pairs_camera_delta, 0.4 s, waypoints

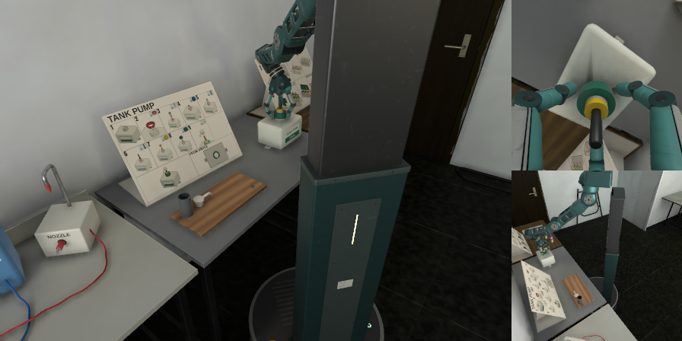R 103 -248 1406, 4 84 54, -81 -29 51, 63, tips 0 -40 152, 34 19 152, -35 20 152. Base. Camera 692, -3 -84 -54

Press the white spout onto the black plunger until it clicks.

position x=+0 y=-3 z=-2 rotation rx=+0.3 ry=-0.7 rz=+0.1 grip=+1 thumb thumb_x=+0 thumb_y=-1 thumb_z=+0 index index_x=+1 index_y=+1 index_z=+0 middle middle_x=+0 middle_y=+0 middle_z=-1 | base forward=+0 left=+0 turn_left=+0.0
